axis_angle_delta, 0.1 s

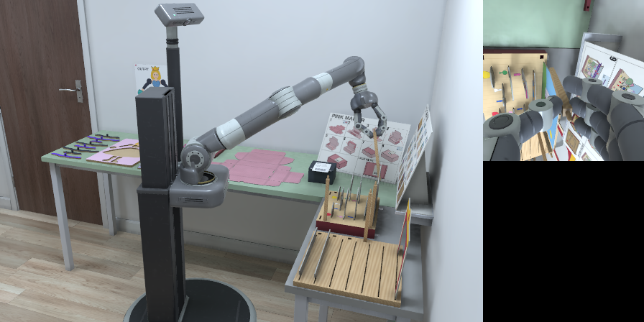R 762 215 318, 33 -29 -90, 91 -15 38, 6, tips 0 -13 176, 30 8 177, 0 17 179, -30 27 178. Base. Camera 380 -1638 858, -9 93 -35, 100 9 0

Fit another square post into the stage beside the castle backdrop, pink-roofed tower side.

position: 0.0 0.0 -4.6; rotation: 0.84 0.46 0.27 0.4; gripper: 0.0; thumb: 0.0 1.0 -0.4; index: 0.0 0.0 0.0; middle: 0.0 -1.4 -0.5; ring: 0.0 0.0 0.0
base: 0.0 0.0 0.0
